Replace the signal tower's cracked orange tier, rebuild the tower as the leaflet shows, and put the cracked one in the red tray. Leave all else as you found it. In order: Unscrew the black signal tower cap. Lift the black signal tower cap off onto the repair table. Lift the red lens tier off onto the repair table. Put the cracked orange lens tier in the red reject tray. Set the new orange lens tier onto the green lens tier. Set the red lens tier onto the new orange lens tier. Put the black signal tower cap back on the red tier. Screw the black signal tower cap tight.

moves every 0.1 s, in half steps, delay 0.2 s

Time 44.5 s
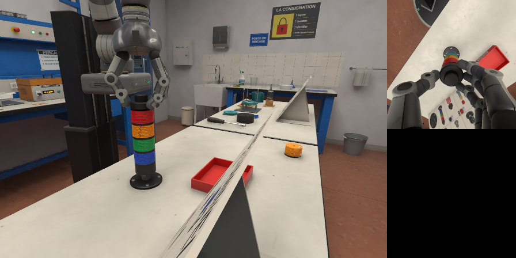C517 R465523383500600500596500529053t500461676i530522678m500537678r470522677e413398446

R500500500500402500500
R500500500499412502500
R502498501499428502500
R500494500500460500500
R500490500
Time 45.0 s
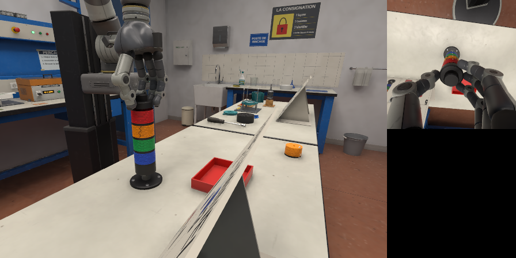C517 R465523383500600500535500594053t500461676i530521678m500537678r470522677e407400442

R500492500500500500500
hold
hold
hold
Ri500494498m500493499r500495499
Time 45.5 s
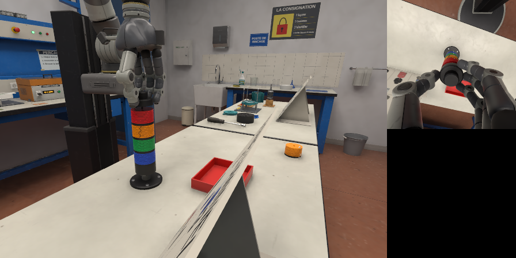C517 R465521383500600500525500597053t500461676i530521678m500537678r470522677e406400443

hold
hold
R500488500
R498474499
R485466489500506500500e503488522
R469470475500512500500e504492518
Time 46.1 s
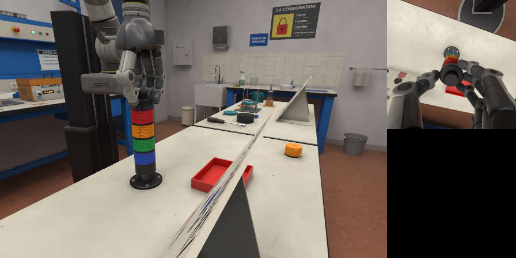C517 R465520383500600500525500597053t500461676i530521678m500537678r470523678e406400443

R451494455500520500500
R436524441500526500500
R428538435501530498500e490518466
R428540435500530500500e493520465
R434546442499528502500
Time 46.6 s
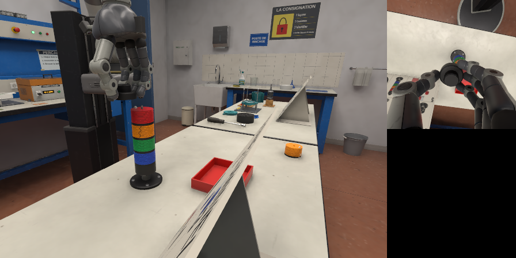C517 R455517374500600500539500592053t500461676i530521678m500537678r470523678e404400444

R439560448499524502500
R453570459500518500500
R471578472498512499500
R487582488497506500500
R495584496
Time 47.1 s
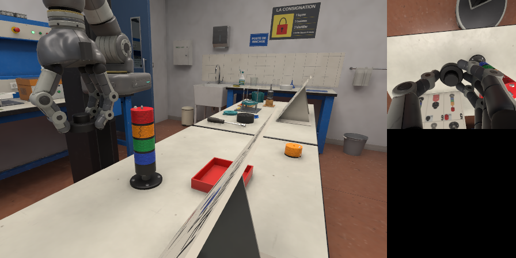C517 R437532358500600501560499580053t500461676i530521678m500537678r470523678e401408431

R500586500
R502586501
R502586501
R502584501
R503574502
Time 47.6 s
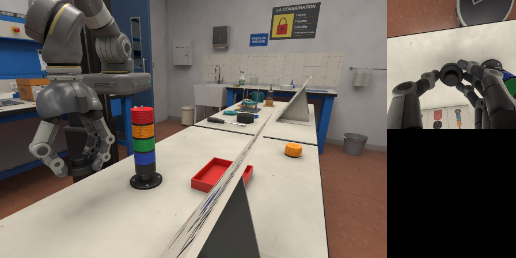C517 R435556356500600501562499578053t500461676i530521678m500537678r470523678e401419419

R502562501
R500542500
R500524500
R502510501
R502502501500502500500
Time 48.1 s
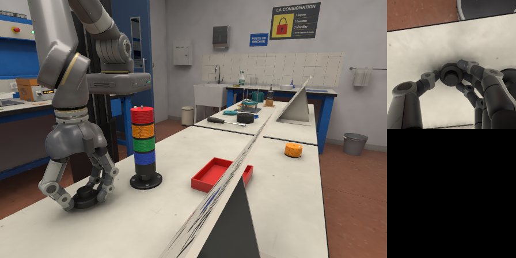C517 R435576356500600500562500578053t500461676i530521678m500537678r470523678e403430410

hold
hold
R500502500500498500500t500506499i500497499m500497500r500497499
Rt500499500i500499500m500499500r500499500
Rt500498500i500502500m500502500r500502500
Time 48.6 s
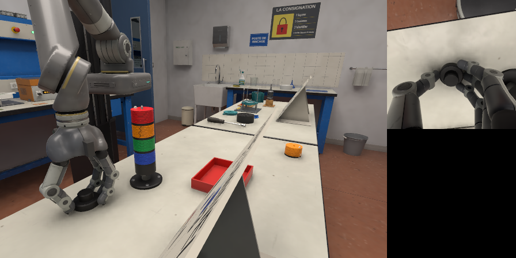C517 R436577356500600500563500578053t500461676i530521678m500537678r470522678e403431409

R499500502t500497500i500503500m500503500r500503500
Rt500497500i500505500m500505500r500505500
R500498500t500492500i500512500m500509500r500512500
R500488500t500486500i500521500m500515500r500522500
R500474500t500491500i500520500m500510500r500519500e492484511
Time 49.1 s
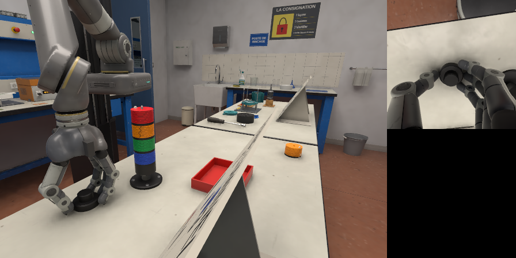C517 R435577356500600500562500578058t500458676i530524678m500539678r470525678e403430409

R502452501t500497500m500502500r500512500e489472522
R502432501500502500500t500502500m500496500e491460533
R500414500t500503500e492452541
R500406500500500500500e491450546
R498402499e493452547
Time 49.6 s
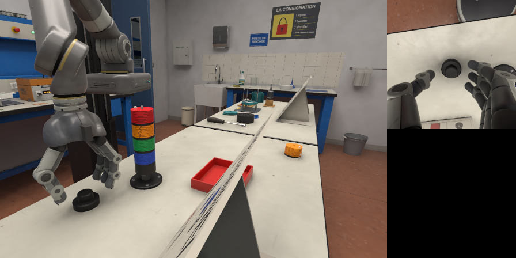C517 R435566356500600500563500578077t500449676i530546678m500549678r470546678e401424414

R502402501e496454546
R506402505502502501500e502458548
R513406512502506501500
R528416526503512500500
R545428540501518498500
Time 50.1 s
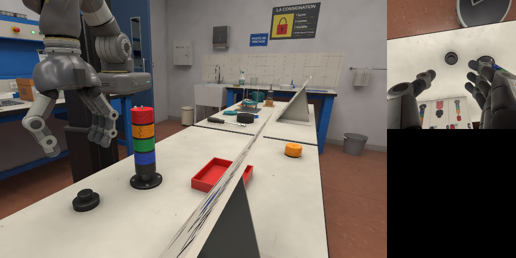C517 R436539357500600499563501578073t500451676i530546678m500547678r470546678e400411428

R557446551500524500500
R568464559502526501500
R571476562503528500500
R568482562503530500500
R564492559500528500500
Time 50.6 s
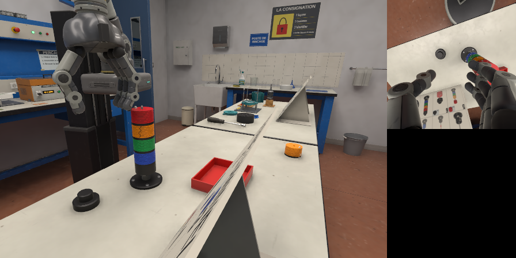C517 R449521369500600499577501564073t500451676i530546678m500547678r470546678e408400442

R557506551500522500500
R535536530503514500500
R515558511
R503552502
R500532500e495510479
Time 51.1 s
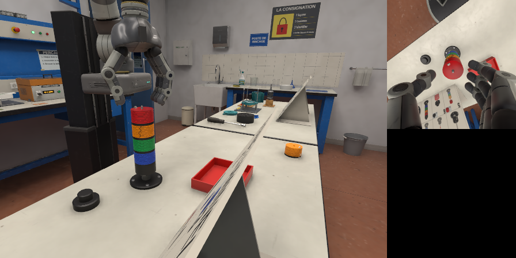C517 R465522383500600500589501545073t500451676i530546678m500547678r470546678e415398447

R500514503498500499500e494504488
hold
hold
R500500500
hold
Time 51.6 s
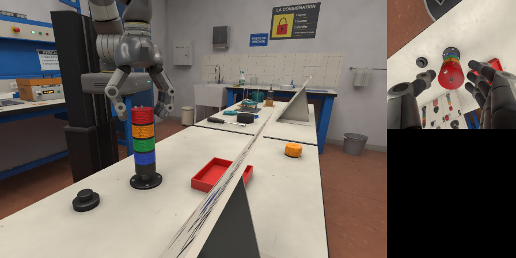C517 R465531383500600500590500545073t500451676i530546678m500547678r470546678e415400442

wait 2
Rt500503500i500497500m500496500r500497500
Ri500499500m500499500r500499500
Rt500503500i500498500m500497500r500498500
R498500499t500503500
Rt500503500i500497500m500497500r500497500
R500500500t500505500i500495500m500495500r500495500
Rt500505500i500495500m500495500r500495500
Rt500505500i500495500m500495500r500495500
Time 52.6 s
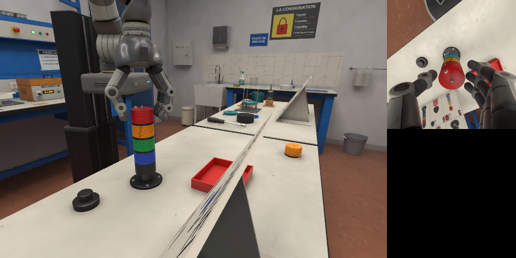C517 R465531383500600500589500545066t500454676i530544678m500544678r470544678e415400442

Rt500505500i500495500m500495500r500495500
Rt500505500i500495500m500495500r500495500
Rt500505500i500495500m500495500r500495500
Rt500500499i500495500m500500499r500495500
Rt500499500i500495500r500495500
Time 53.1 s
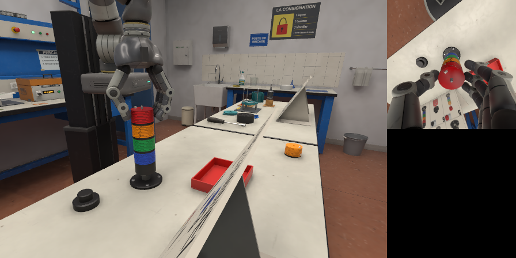C517 R465531383500600500589500545054t500460676i530537678m500538678r470537678e415400442

Ri500495500r500495500
Ri500495500r500495500
Ri500495500m500501501r500495500
Ri500495500r500495500
Ri500495500r500495500
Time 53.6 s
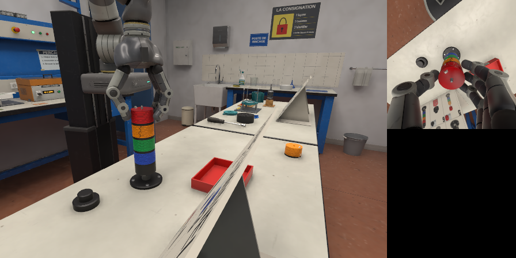C517 R465531383500600500589500545056t500460676i530530678m500538677r470530678e415400442

Ri500495500r500495500
Ri500495500r500495500
Ri500499500r500495500
Ri500501500r500495500
Rt500502500i500499500m500498500r500499500
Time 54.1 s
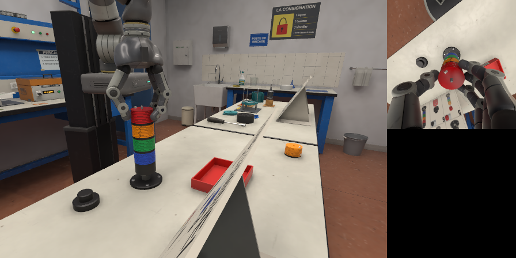C517 R465531383500600500589500545057t500460676i530524678m500540678r470523678e415400442

Rt500506499i500496499m500497499r500499499
Rt500509498i500494498m500496499r500498498
Rm500496499
Ri500495499r500496499
Rm500496500r500495499
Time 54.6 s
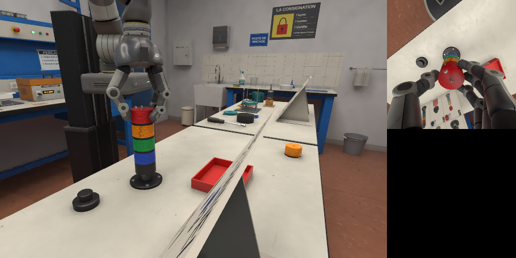C517 R465531383500600500589500545053t500461676i530523678m500538678r470521678e415400442

R500498500t500507499
R500488500
R500474500
R499456502
R499440502
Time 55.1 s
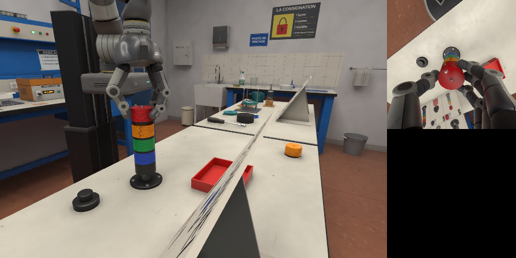C517 R465529383500600500589500545052t500461676i530522678m500537678r470521678e415400443

R500436503
R504444508
R510476524
R515512543
R521540560
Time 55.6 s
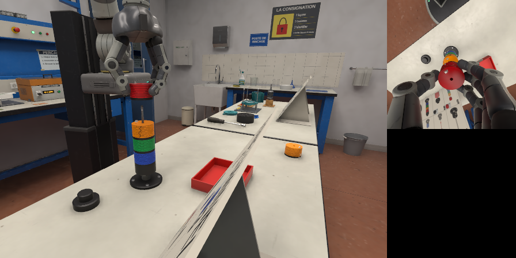C517 R466514384501600499589500545052t500461676i530522678m500537678r470521678e415395452

R524556569
R521562573
R521562573
R520568567
R519574559
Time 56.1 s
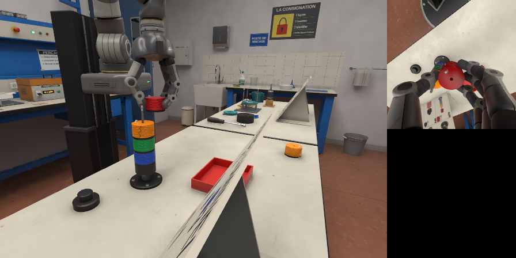C517 R472528402500600500589500545052t500461676i530522678m500537678r470521678e418394455

R515576543e520522455
R510576530
R506576519
R505578514
R502580507
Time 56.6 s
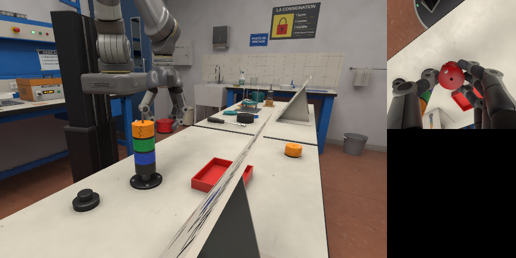C517 R476549415500600500590500545052t500461676i530522678m500537678r470521678e425399446

R499578502
R498568499
R500554500
R500536500
R500522500
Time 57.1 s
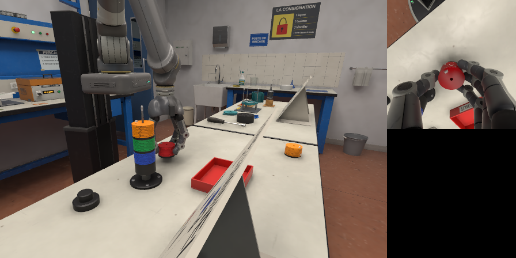C517 R476570416500600500590500545052t500461676i530522678m500537678r470521678e437410432

hold
R498502499
hold
R500500500
Rt500506499i500497499m500497499r500497499
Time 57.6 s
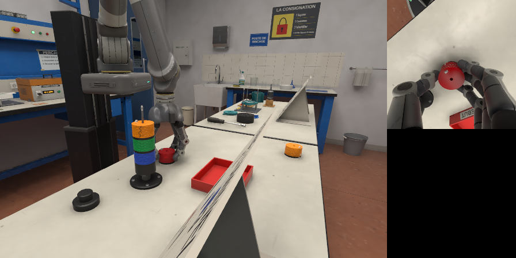C517 R476574416500600500589500545052t500461676i530522678m500537678r470520678e442413430

Rt500502500i500499500m500499500r500499500
R500500500500498500500t500499500i500501500m500501500r500501500
Rt500498500i500502500m500502500r500502500
Rt500497500i500504500m500504500r500504500
R500498500t500496500i500505500m500505500r500505500
R500496500500502500500t500488500i500523500m500511500r500523500
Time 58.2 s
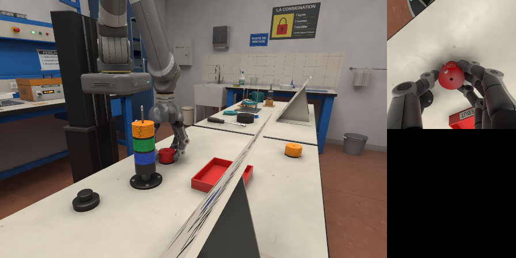C517 R476574416500600500589500545056t500460676i530523678m500538678r470522678e442413430

R500486500t500490500r500521500
R500474500t500494500i500518500m500505500r500518500
R500454500t500499500i500507500m500499500
R500436500t500501500m500498500
R498416499
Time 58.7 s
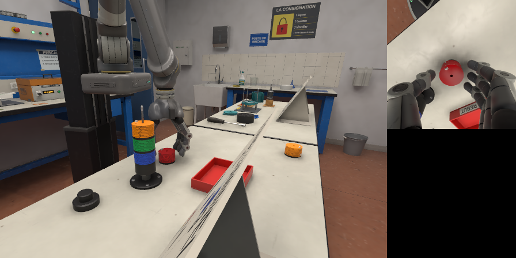C517 R476570416500600500589500545075t500450676i530545678m500548678r470544678e439411431

R498406493
R494404481
R490410463
R484422441
R475436425
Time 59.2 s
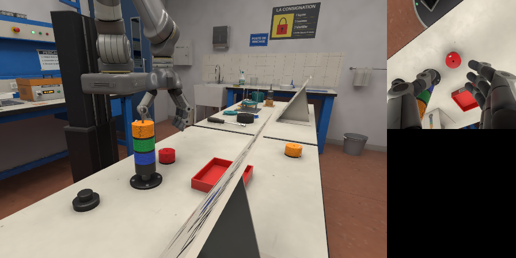C517 R475545413500600499589500545073t500451676i530546679m500547678r470546678e425399445

R471450414e470502490
R472460410
R474474414
R477490426
R486524455
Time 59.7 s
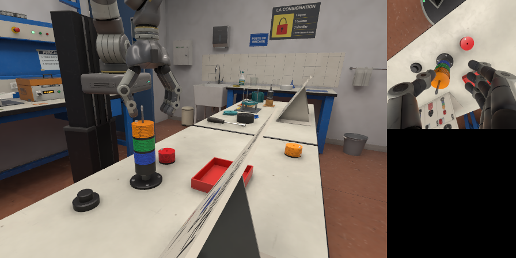C517 R468530392501600500589499545073t500451676i530546679m500547678r470546678e416397448

R493554480
R498552493
R500534500
R500516500
hold
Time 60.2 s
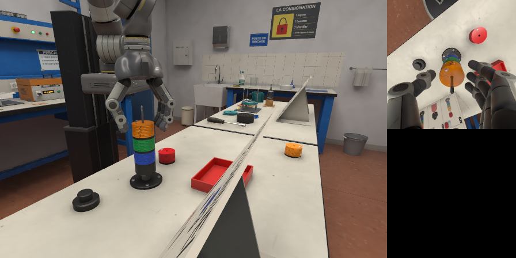C517 R465539383500600501589500545073t500451676i530546679m500547678r470546678e416403437

R502500501
hold
hold
hold
hold
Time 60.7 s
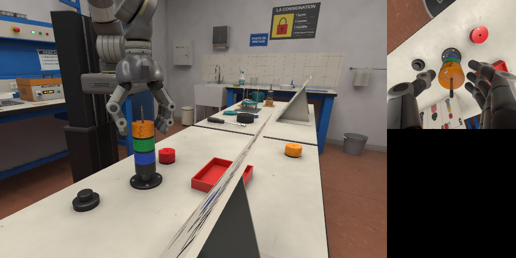C517 R465540383500600500589500545073t500451676i530546679m500547678r470546678e416404436

Rt500501500i500499500r500499500
R499500502t500504500i500497500m500498500r500498500
Rt500501500i500499500m500499500r500499500
Rt500504499i500498499m500497499r500498499
Rt500502500m500498500r500498500
Rt500503500i500498500
Rt500503500i500497500m500497500r500497500
Rt500505500i500495500m500495500r500495500
Rt500505500i500495500m500495500r500495500
Rt500505500i500495500m500495500r500495500
Rt500505500i500495500m500495500r500495500
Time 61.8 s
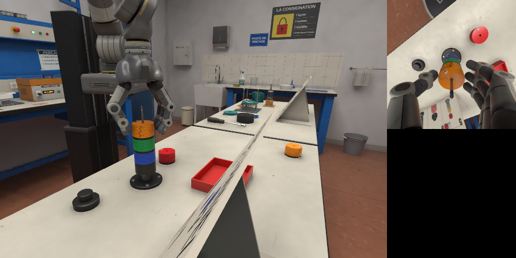C517 R465540383500600500589500545061t500457676i530541678m500541678r470541678e416404436

Rt500505500i500495500m500495500r500495500
Rt500501500i500495500m500499500r500495500
Rt500499500i500495500r500495500
Ri500495500r500495500
Ri500495500r500495500
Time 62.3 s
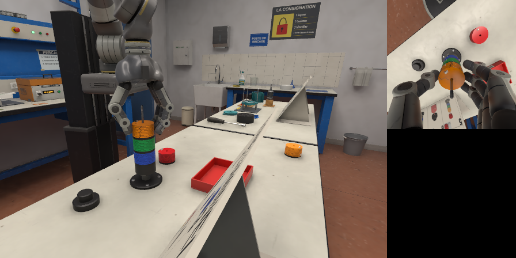C517 R465540383500600500589500545054t500461676i530533678m500538678r470534678e416404436

Ri500495500r500495500
Ri500495500r500495500
Ri500495500r500495500
Ri500495500r500495500
Ri500495500r500495500
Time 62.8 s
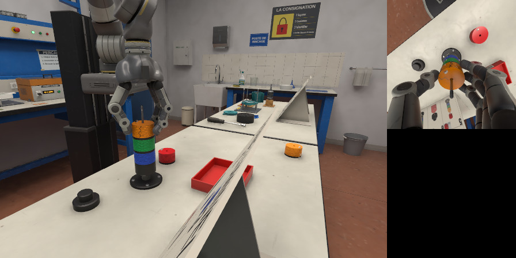C517 R465540383500600500589500545055t500460676i530526678m500538678r470526678e416404436

Ri500495500r500495500
Ri500495500r500495500
Ri500495500r500501500
Ri500494500r500501500
Ri500494500
Ri500493499
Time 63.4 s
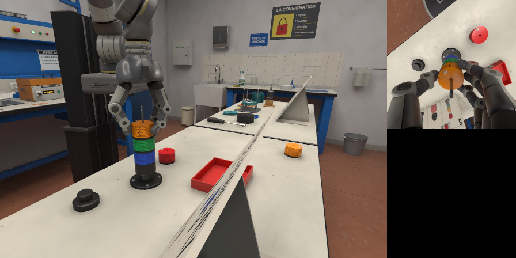C517 R465540383500600500589500545056t500459676i530520679m500538678r470521679e416404436

Ri500492499
Ri500492499
Ri500492499
Ri500491499
Ri500490498
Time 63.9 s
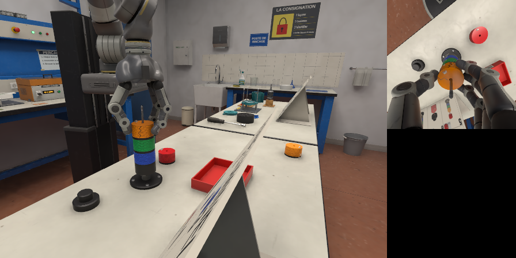C517 R465540383500600500589500545056t500459676i530517680m500538678r470523678e416404436

Rt500502500i500494498m500499500r500498500
Rt500506499i500494497m500497500r500496499
Rt500509498i500493496m500496499r500495498
Rt500509498i500492496m500496499
Rt500509498i500491496r500495498
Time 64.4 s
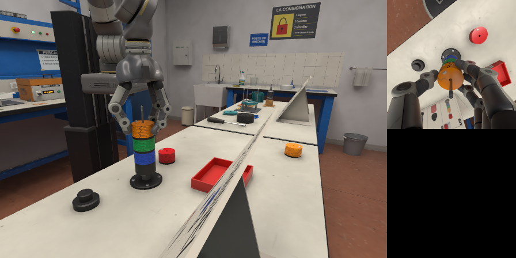C517 R465540383500600500589500545054t500459676i530516680m500536678r470522679e416404436

Ri500491497r500495499
R498492499
R498480499
R500464500
R501446498
R500434500
R498430499
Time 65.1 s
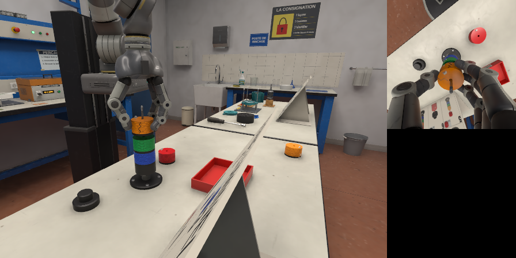C517 R465536383500600500589500545053t500460676i530515679m500536678r470522678e416402439

R501430498
R501432498e492484534
R513450499
R532480501502498501500
R553512499502496501500
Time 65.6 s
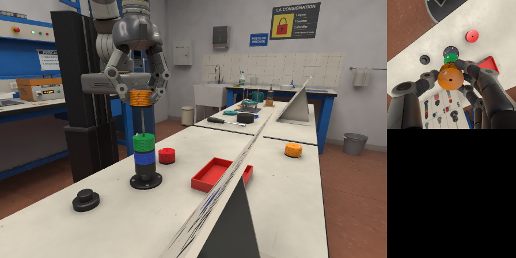C517 R465517383500600500589500545053t500460676i530515679m500536678r470521678e414396450

R568542498500494500500
R577558499
R580562502500496500500
R580562502498494499500
R579562501498494499500
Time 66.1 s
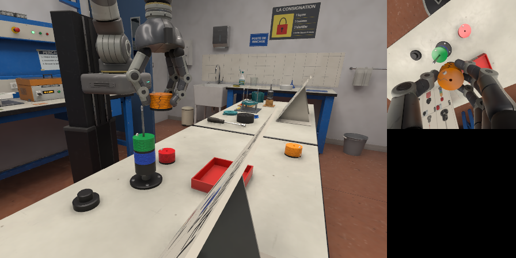C517 R480523383500600501588500547053t500460676i530515679m500536678r470521678e420401441

R579562501498494499500
R580562502
R580564502498496499500e555554458
R579562501498494499500
R570562499498494499500
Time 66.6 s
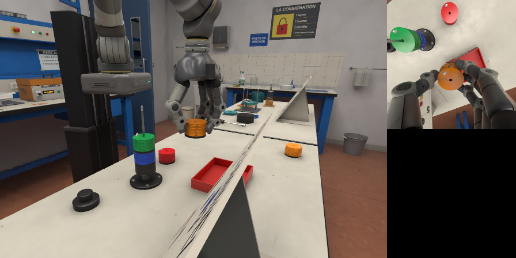C517 R503540383499600501586500552053t500460676i530515679m500536678r470521678e435414426

R556564501
R536556502
R516540499
R503522500
R500506500500498497500
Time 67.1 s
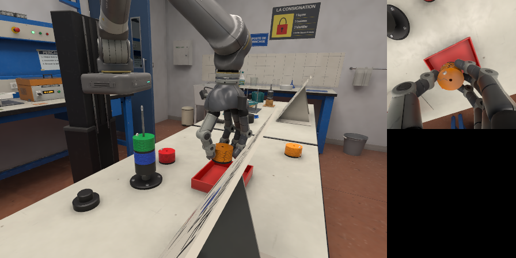C517 R520558384499600501584501555053t500460676i530515679m500536678r470521678e449429418

hold
hold
R500500500
hold
hold
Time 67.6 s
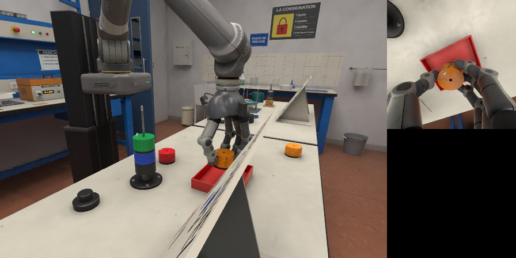C517 R520561384500600500583500555053t500460676i530515679m500536678r470521678e450431417

hold
R504512501
R508528503
R508546503
R504552501
R500544503
R500526503498500499500
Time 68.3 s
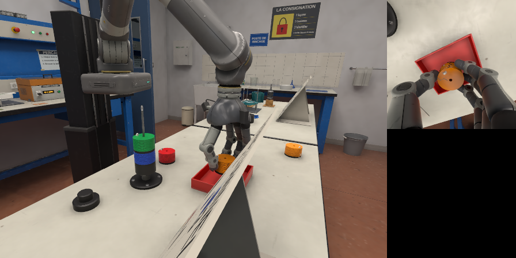C517 R522567384500600500583500555053t500460676i530515679m500536678r470521678e453435416

R500510500
R500502500
hold
Ri500493498r500495498
Rt500506499i500495498m500498500r500496499
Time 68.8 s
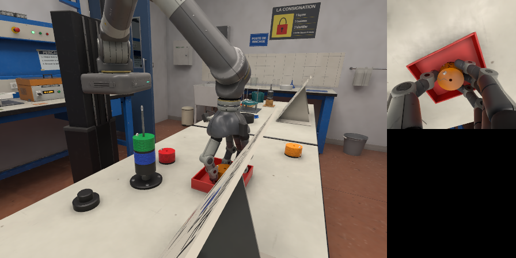C517 R522573384500600500583500555053t500460676i530515679m500535678r470521678e455438415

Rt500502500i500498500m500499500r500499500
Rt500499500i500501500m500501500r500501500
Rt500498500i500502500m500502500r500502500
Rt500497500i500504500m500504500r500504500
R500500500t500496500i500505500m500505500r500505500
R500496500t500489500i500514499m500511500r500513500
R500486500t500491500i500522498m500507500r500521499
R500472500t500499500i500517499m500499500r500512500
R500452500t500496500i500519499m500503500r500513500e484476508
R506440505500496500500t500499500m500502500e485472511
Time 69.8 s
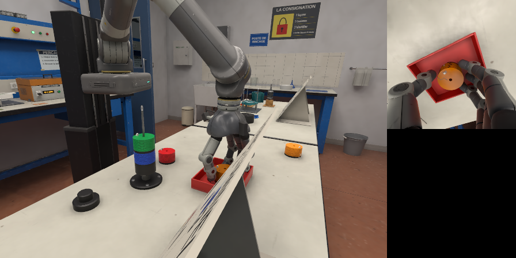C517 R522572384500600500583500555072t500450676i530528679m500545678r470534678e454437415

R527444520500482500500t500501500i500508500m500503500r500505500
R555460537502468501500
R575480550500458503500
R583494556499452502500
R585496557500450500500
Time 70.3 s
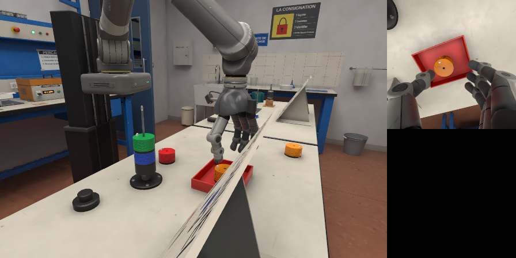C517 R528559388501600500575499566073t500450676i530546678m500546678r470546678e454432419

R583496556500450500500
R586496558500450500500
R588498559500448500500
R586498558498448499500
R585498557500450497500
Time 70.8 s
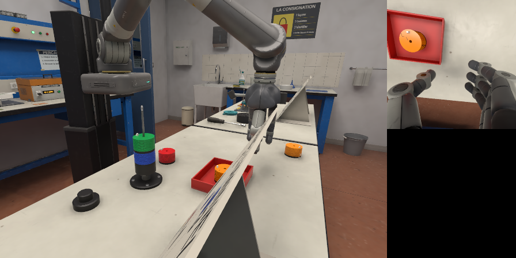C517 R552557404499600500536500593072t500451676i530546678m500546678r470546678e468439424

R585496557501450498500
R586498558500450500500
R586498558498450499500
R585500557498450499500
R573510549498456499500
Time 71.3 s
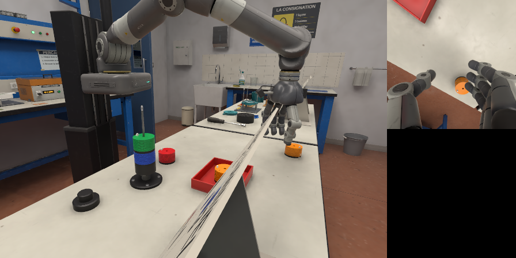C517 R576556420499600500486499599072t500451676i530546678m500546678r470546678e485452433

R561522539500464497500
R536528522500478497500
R512526507
R502516501
hold
